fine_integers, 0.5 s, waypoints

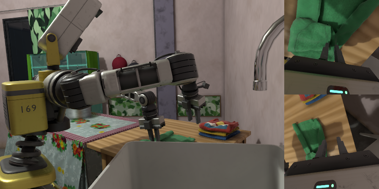R 570 -188 157, 33 16 -93, 9 -99 -14, 33. L 447 -64 49, 12 -8 -99, 38 -92 12, 19. Base. Camera -187 -873 400, 57 81 -12, 81 -58 -5
56978,-18845,15750,-29405,-921,-5113,3312,44650,-6388,4896,29728,5955,1525,1860,0,0,0

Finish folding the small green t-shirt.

56989,-18861,15734,-29403,-921,-5113,3312,45356,-5661,9796,29814,5821,1588,2160,0,0,2
